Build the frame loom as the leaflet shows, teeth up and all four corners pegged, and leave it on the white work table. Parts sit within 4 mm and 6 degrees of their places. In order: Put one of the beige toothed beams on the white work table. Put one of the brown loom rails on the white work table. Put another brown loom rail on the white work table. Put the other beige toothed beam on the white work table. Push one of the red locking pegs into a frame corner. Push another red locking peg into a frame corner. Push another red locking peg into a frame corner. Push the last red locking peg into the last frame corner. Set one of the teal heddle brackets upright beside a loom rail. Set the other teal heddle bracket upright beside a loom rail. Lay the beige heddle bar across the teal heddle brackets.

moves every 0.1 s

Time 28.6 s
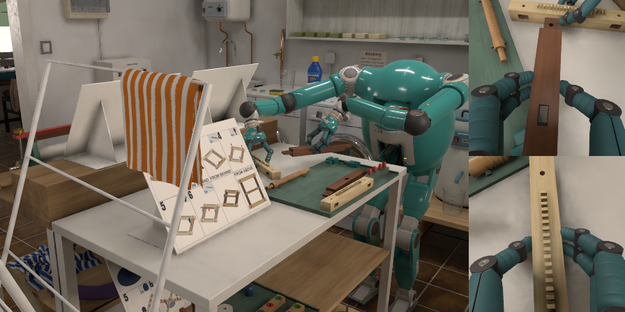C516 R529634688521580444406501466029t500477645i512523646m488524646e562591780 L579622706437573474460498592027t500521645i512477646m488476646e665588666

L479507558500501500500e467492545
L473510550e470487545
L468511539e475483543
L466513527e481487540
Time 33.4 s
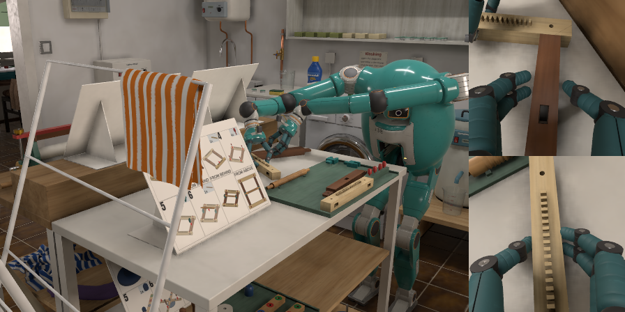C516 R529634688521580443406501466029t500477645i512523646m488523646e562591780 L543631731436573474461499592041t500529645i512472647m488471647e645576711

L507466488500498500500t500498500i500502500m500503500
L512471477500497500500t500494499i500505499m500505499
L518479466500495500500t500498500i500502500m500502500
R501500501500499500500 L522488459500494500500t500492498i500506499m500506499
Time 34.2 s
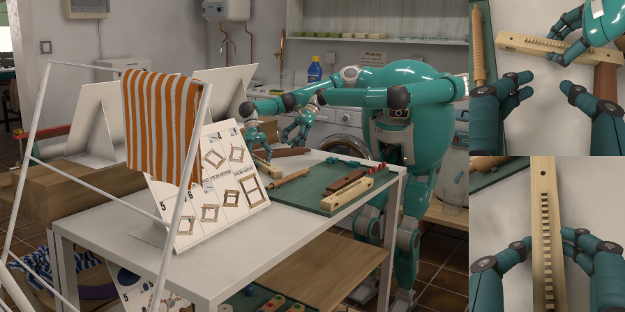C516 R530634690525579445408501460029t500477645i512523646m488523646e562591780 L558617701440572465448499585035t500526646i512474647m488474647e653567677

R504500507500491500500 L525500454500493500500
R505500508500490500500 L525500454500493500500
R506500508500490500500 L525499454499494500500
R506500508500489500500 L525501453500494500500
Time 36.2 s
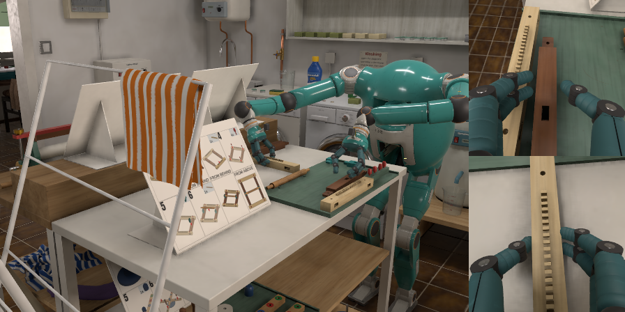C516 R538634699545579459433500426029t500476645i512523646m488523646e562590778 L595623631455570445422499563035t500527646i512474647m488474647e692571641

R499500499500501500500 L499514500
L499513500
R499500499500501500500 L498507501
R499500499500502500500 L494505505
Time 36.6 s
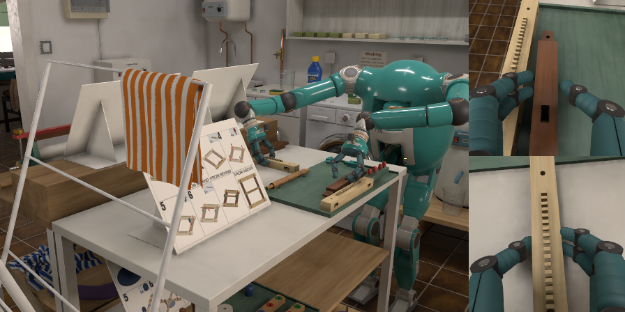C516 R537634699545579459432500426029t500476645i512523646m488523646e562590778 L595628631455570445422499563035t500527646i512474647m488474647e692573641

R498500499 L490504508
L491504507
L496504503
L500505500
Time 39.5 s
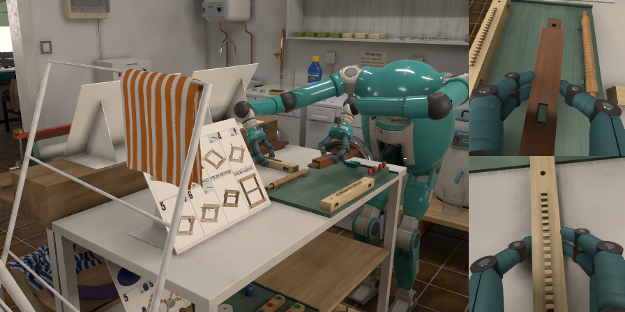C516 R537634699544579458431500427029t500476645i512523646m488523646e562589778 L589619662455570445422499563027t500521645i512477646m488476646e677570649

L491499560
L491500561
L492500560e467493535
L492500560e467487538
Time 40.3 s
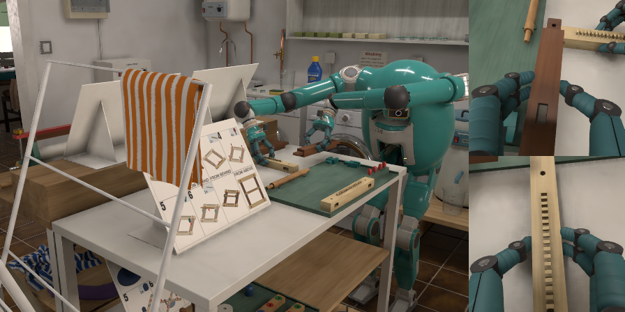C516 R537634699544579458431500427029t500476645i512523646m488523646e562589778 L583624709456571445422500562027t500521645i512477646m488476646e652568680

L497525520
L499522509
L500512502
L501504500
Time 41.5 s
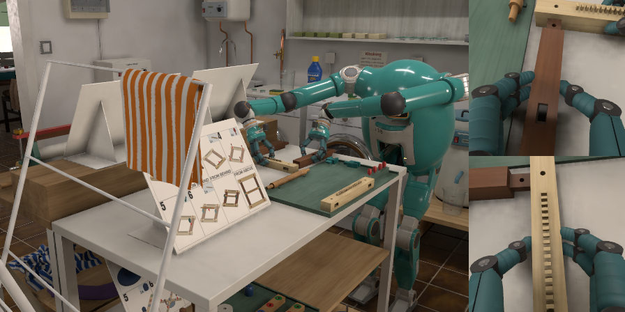C516 R537634699544579458431500427029t500476645i512523646m488523646e562589778 L580635710457573446422500562027t500521645i512477646m488476646e651574685

hold
L499499499
hold
hold
L495500495
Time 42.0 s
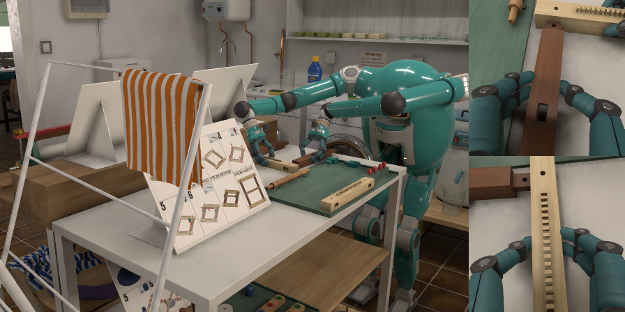C516 R537634699544579458431500427029t500476645i512523646m488523646e562589778 L579635709457573447422500562027t500521645i512477646m488476646e651574684

L490500489
L489500487
L490500489
L494499493
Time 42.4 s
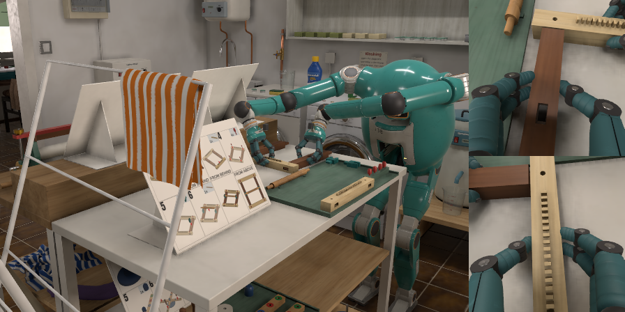C516 R537634699544579458431500427029t500476645i512523646m488523646e562589778 L574635704457573446422500562027t500521645i512477646m488476646e651574684

L498499498
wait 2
L500500500t500484494i500514496m500513496
Lt500499500i500501500m500501500
Lt500501500i500499500m500499500
L500500500t500502500i500497500m500497500
Lt500503500i500497500m500497500
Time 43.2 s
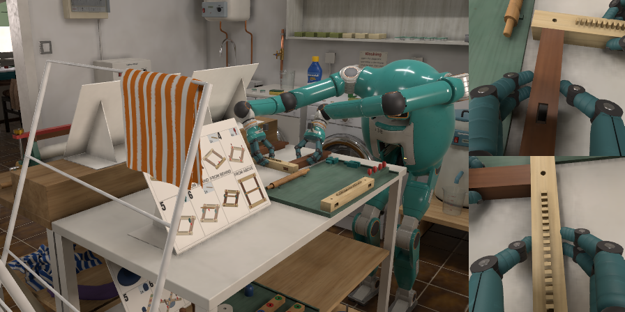C516 R537634699544579458431500428029t500477645i512523646m488523646e562589778 L574635704457573447422500562032t500524645i512475647m488474647e651574684

Lt500503500i500497500m500497500
Lm500498500
Lt500503500i500498500m500499500
hold
Lt500502500
hold
Lt500501500
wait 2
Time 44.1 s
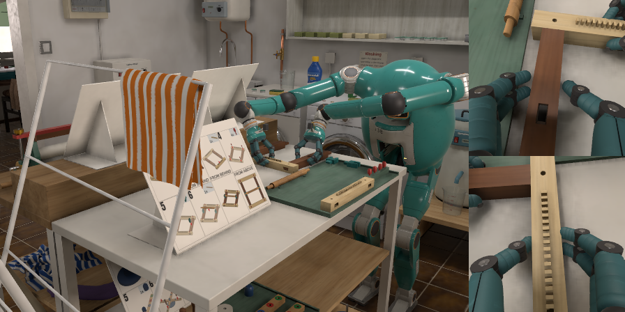C516 R537634699544579458431500428029t500476645i512523646m488523646e562589778 L574635704457573447422500562041t500529645i512472647m488471647e651574684

L500487500
L501474500
L501462497
L502458491t500502500i500498500m500499500
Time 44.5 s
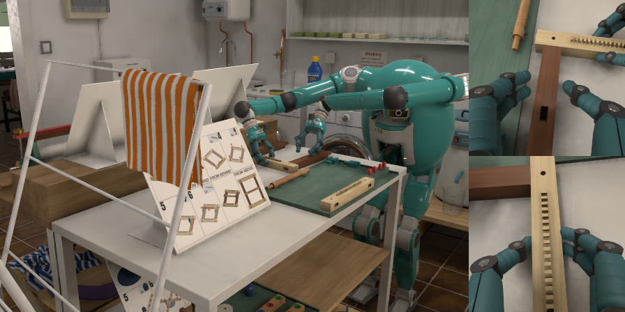C516 R537634699544579458431500428029t500476645i512523646m488523646e562589778 L574623703457573447422500563041t500529645i512471647m488471647e651568682

L505463476
L509473461501501499500
L511484449m500499500
L512493444501501499500
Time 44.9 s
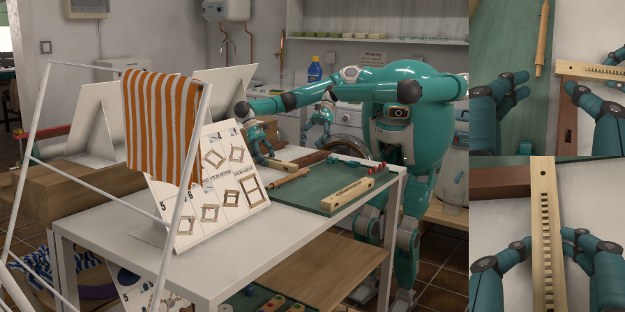C516 R537634699544579458431500428029t500476645i512523646m488523646e562589778 L578613685457574448423500563044t500531645i512470647m488470647e658560669

L513498442501501499500
L513499441501501499500
L513500441501501499500
L513500441501501499500
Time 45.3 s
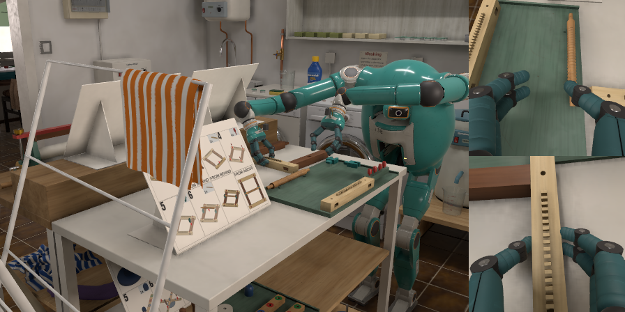C516 R537634699544579458431500428029t500476645i512523646m488523646e562589778 L583613660457575450424500565044t500531645i512470647m488470647e671560654

L513500441501501499500
L513500441501501499500
L513500441501501499500
L513500441501501499500
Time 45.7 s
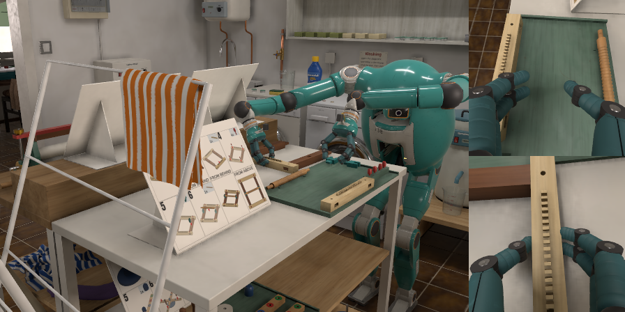C516 R537634699544579458431500428029t500476645i512523646m488523646e562589778 L588613635458576451425500566044t500531645i512470647m488470647e684560645

L513502443501501500500
L512506446501501500500
L510513452
L509519461500501499500
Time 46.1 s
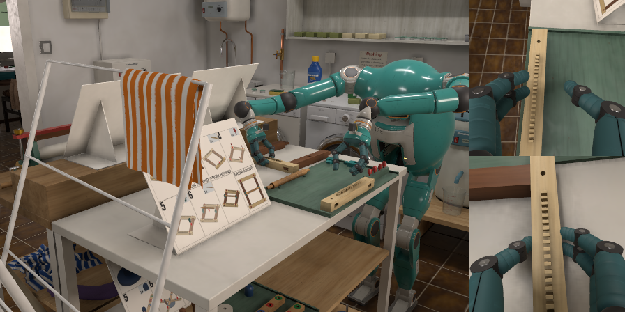C516 R537634699544579458431500428029t500476645i512523646m488523646e562589778 L592617613457577453426499567044t500531645i512470647m488470647e692562641

L506522476
L502520490500500500500
L500512498
hold
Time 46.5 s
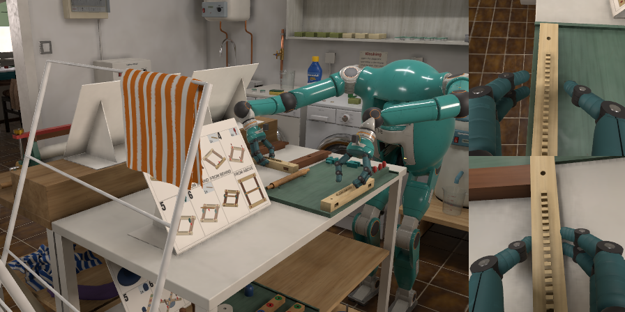C516 R537634699544579458431500427029t500476645i512523646m488523646e562589778 L593624608457578453426500567044t500531645i512470647m488470647e692566640

hold
L499508501
L499516501
L500519500
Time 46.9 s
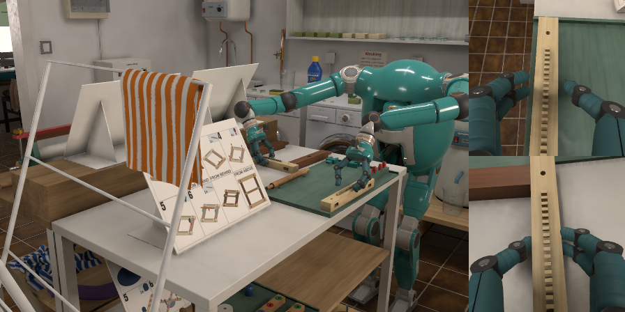C516 R537634699544579458431500427029t500476645i512523646m488523646e562589778 L593628609457578453426500567044t500531645i512470647m488470647e692568641

L500515499
L500514500
L500512501
L500507501
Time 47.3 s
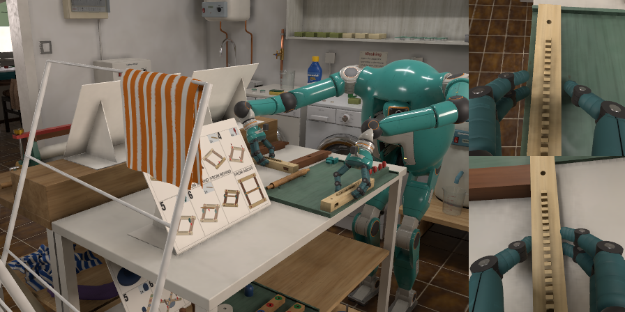C516 R537634699544579458431500427029t500476645i512523646m488523646e562589778 L593634609457577453426499567044t500531645i512470647m488470647e691571641

hold
hold
Lt500496500i500505500m500504500
Lt500490500m500510500
Lt500495500i500505500m500505500
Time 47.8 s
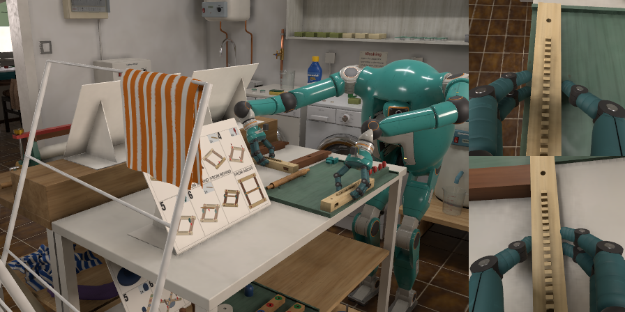C516 R537634699544579458431500427029t500476645i512523646m488523646e562589778 L593634609457577453426500567034t500526645i512473647m488475647e691572641

Lt500495500i500505500m500505500
Lt500501500i500505500m500499500
Lt500494499i500505499m500505499
Lt500481493i500513495m500515495
Lt500470486i500522491m500524491
Lt500468484i500525490m500526490
hold
Lt500469485
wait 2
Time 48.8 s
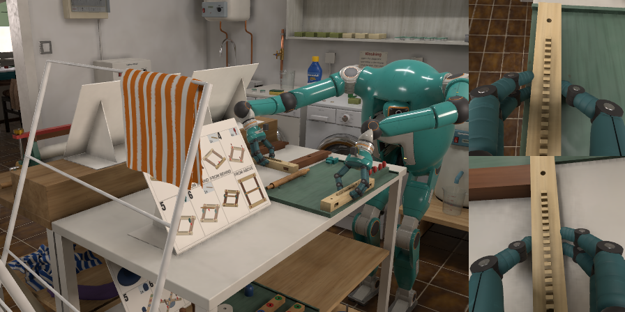C516 R537634699544579458431500427029t500476645i512523646m488523646e562589778 L593634609457577453426500567029t500523645i512476646m488476646e691572641

L500486500
L500471502
L499460511500503501500
L499460523501507500500
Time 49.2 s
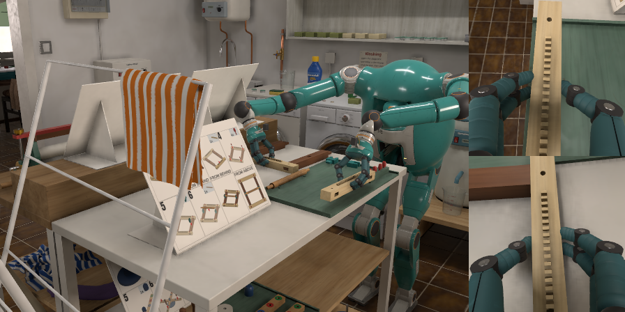C516 R537634699544579458431500427029t500476645i512523646m488523646e562589778 L593624610456577454427499568029t500523645i512476646m488476646e693566640

L499468539500512500500
L498481552500516500500
L497492560500518500500
L497497562500518499500e503494499
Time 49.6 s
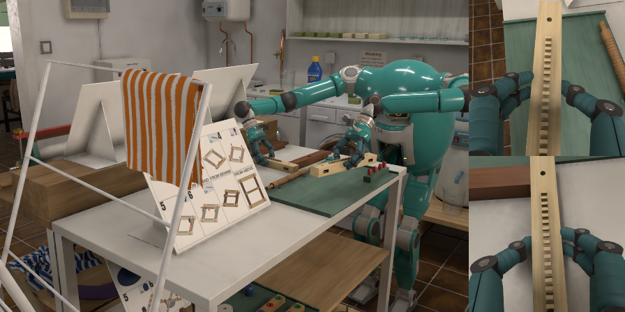C516 R537634699544579458431500427029t500476645i512523646m488523646e562589778 L593614631447577464443499582029t500523645i512476646m488476646e697561639

L497500563500519499500e498495501
L497500563501519500500e495498502
L497500564501519500500e492499503
L497500564500519500500
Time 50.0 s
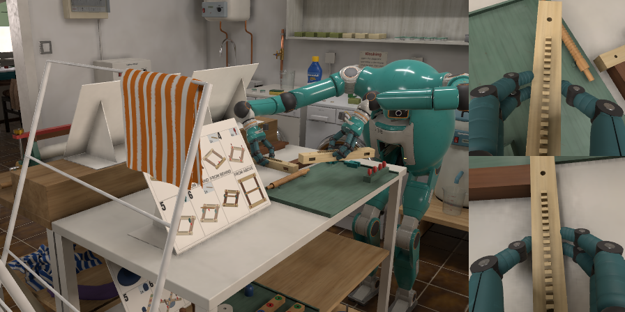C516 R537634699544579458431500427029t500477645i512523646m488523646e562589778 L592614659439577480468499595029t500523645i512476646m488476646e695560639

L497499564500519500500
L497499563501519500500
L497500563501519499500
L496500563500519499500
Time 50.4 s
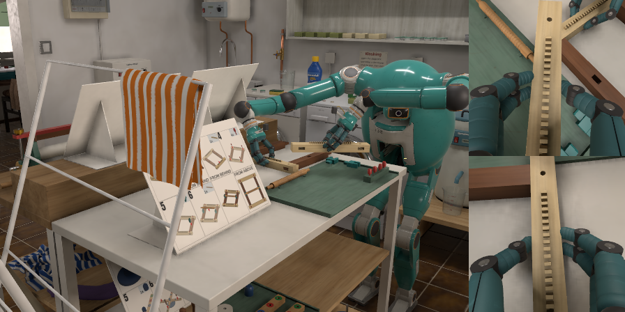C516 R537634699544579458431500427029t500476645i512523646m488523646e562589778 L591614687436577498496499600029t500523645i512476646m488476646e688561643

L496499563500519500500e476499514
L497499564500519500500e474498516
L497500563500519500500e473499519
L497501563501519500500e472501521
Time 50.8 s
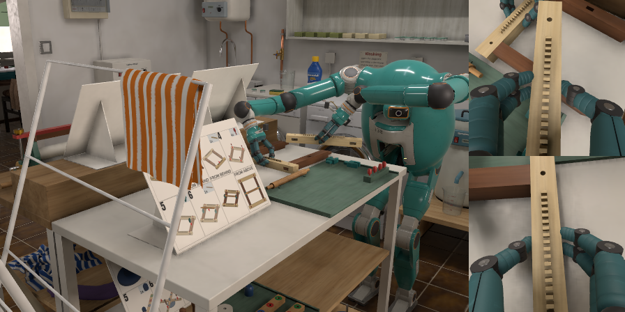C516 R537634699544579458431500427029t500476645i512523646m488523646e562589778 L590614714438577516524499597029t500523645i512476646m488476646e677561650

L496499562501519500500
L497500563500519499500
L496499563500519500500
L496502562500518500500
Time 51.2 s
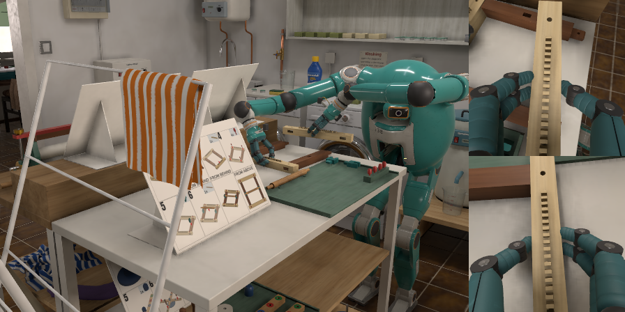C516 R537634699544579458431500427029t500476645i512523646m488523646e562589778 L589614742445577533550499587029t500523645i512476646m488476646e664561661

L496508557500517500500
L497515551501515500500
L498525536501511500500
L499532521500506500500
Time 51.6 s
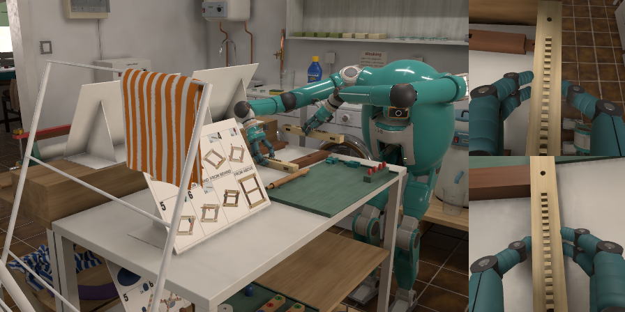C516 R537634699544579458431500427029t500476645i512523646m488523646e562589778 L588620763454577544568498574029t500523645i512476646m488476646e655566674

L500532509500503501500
L501526502e500514503
L500513499
L500504499
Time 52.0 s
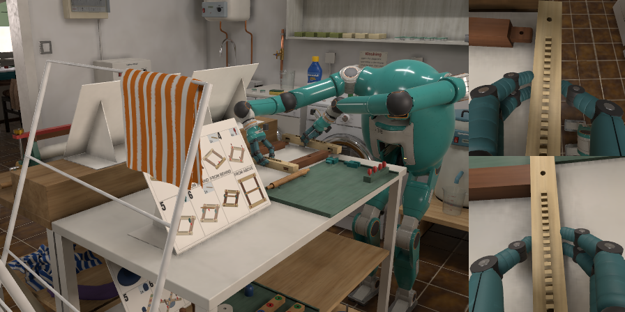C516 R537634699544579458431500427029t500476645i512523646m488523646e562589778 L588630766454576546570499572029t500523645i512476646m488476646e654572677

hold
hold
L498504495499499498500
L495509491499498497500
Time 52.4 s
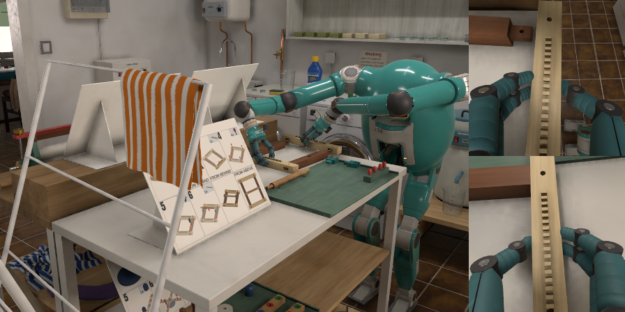C516 R537634699544579458431500427029t500476645i512523646m488523646e562589778 L588632765455577545569498572029t500523645i512476646m488476646e654572677

L494507490
L495502492
L496500495
hold
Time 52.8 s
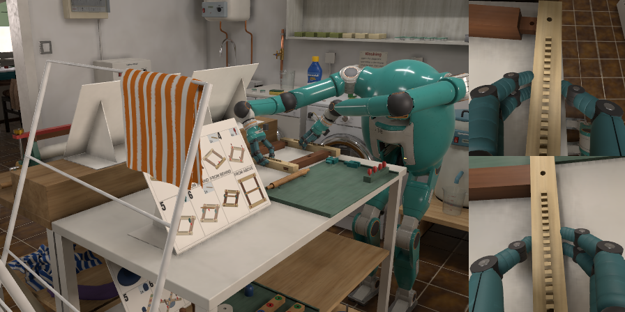C516 R537634699544579458431500427029t500476645i512523646m488523646e562589778 L586634762455578544568497573029t500523645i512476646m488476646e655573676

hold
hold
L495500495499500500500
L489500489
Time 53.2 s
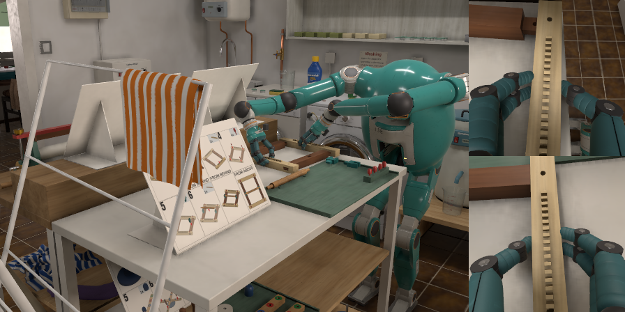C516 R537634699544579458431500427029t500476645i512523646m488523646e562589778 L584634761455578544568498573029t500523645i512476646m488476646e655573676

L486500486
L488500488
L493500493500500501500
L497500497
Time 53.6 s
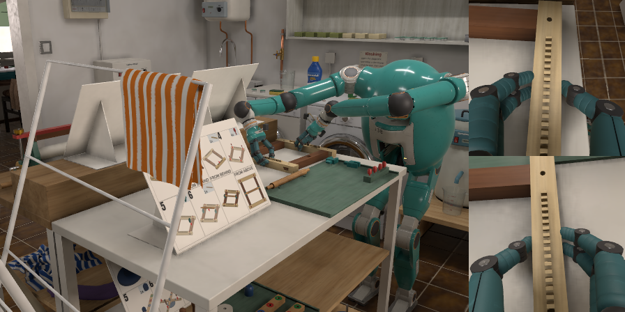C516 R537634699544579458431500428029t500477645i512523646m488523646e562589778 L580634757455578544568498573029t500523645i512476646m488477646e655573676

R501500500
hold
Rt500523491i500480493m500480493 L499500498t500476490i500519493m500520493
Rt500508498i500493498m500493498 Lt500492497i500507498m500507498
Rt500499500i500501500m500501500 Lt500501500i500499500m500499500
Rt500498500i500502500m500502500 Lt500502500i500498500m500498500
Rt500497500i500503500m500502500 Lt500502500i500496500m500496500
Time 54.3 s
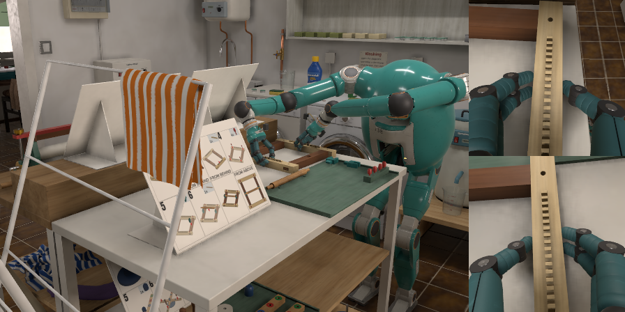C516 R537634699544579458431500427034t500475645i512526646m488526647e562589778 L580634757455578544568499573034t500527645i512475646m488476646e655573676

Rt500496500i500503500m500503500 Lt500502500i500495500m500495500
Rt500495500i500504500m500504500 Lt500504500i500495500m500495500
Rt500496500 Lt500504500
Rt500497500
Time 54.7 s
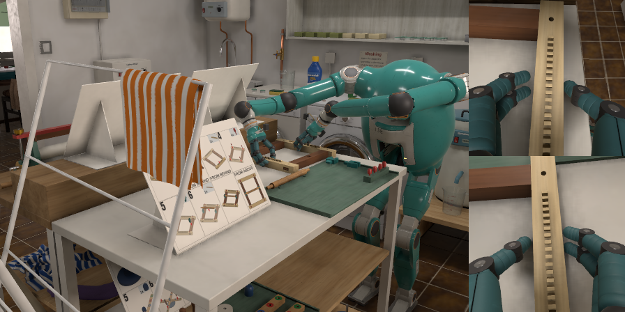C516 R537634699544579458431500427042t500470645i512530646m488530647e562589778 L580634756454578544568499573043t500530645i512470646m488470646e655573676

hold
hold
hold
R500487500 L500488500
R500472500 L500474500
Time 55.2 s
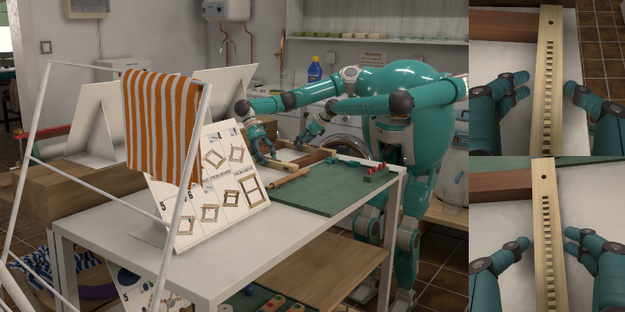C516 R537630699544579458431500427045t500469645i512530646m488531647e562589778 L580630756454578544568499573045t500532645i512470646m488470646e655572675

R499459499500502500500e494480504 L502461497499499499500
R497455498500505500500 L505458492498497499500t500496500i500504500m500504500
R492457493499514499500 L510463478497492497500t500489500i500511500m500512500
R488463488498522498500 L516474464495486495500t500489500i500511500m500511500
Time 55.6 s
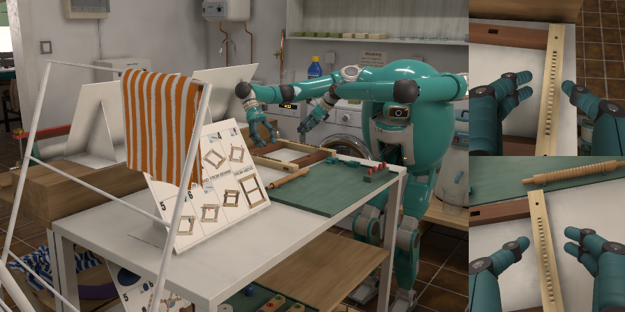C516 R534612697538579452421500438045t500469645i512530646m488531647e560581780 L583615749454581537562500579032t500526645i512476646m488476647e657560672

R485473486497527498500 L521484454494482494500t500496499i500503499m500503499
R484481485497529498500 L523492450493480492500t500486496i500511497m500510497
R484486485497530499500 L524497447493479491500t500497500i500502500m500502500e519477481
R484487485496530499500 L524499446494479491500t500487496i500510498m500511497e520479482
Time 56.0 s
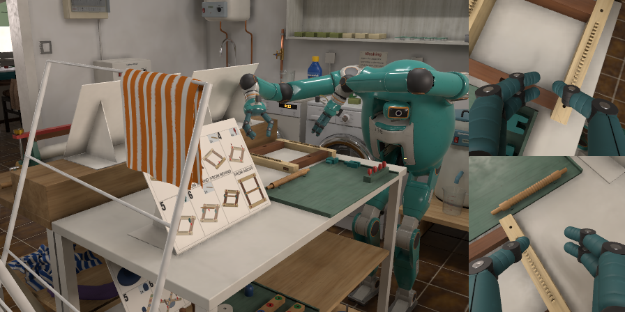C516 R527604690515576437403500477045t500469645i512530646m488531647e559580785 L592612727456588514536503593016t500516644i512483645m488483645e665550662

R484488485496530499500 L525500446495479490500t500504503i500498502m500498502
R484487484496529500500 L524499446495479490500t500504502
R486488485496527500500 L523500446496479489500m500495502
R487489486496525500500e499493498 L523500446497479489500
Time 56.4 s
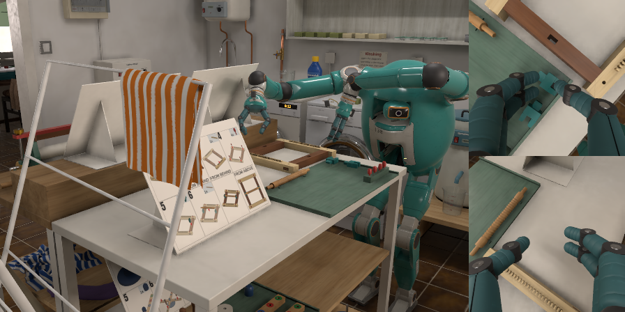C516 R519599683488573432402501518045t500469645i512530646m488531647e558579787 L603612703468595496507506600019t500519645i512482647m488482647e674544655

R490492489497520501500 L524500445498478489500
R493495493499514501500 L524500445498478489500t500501500
R497498496500507500500 L523500446499478489500
L523500446500478489500e519494490
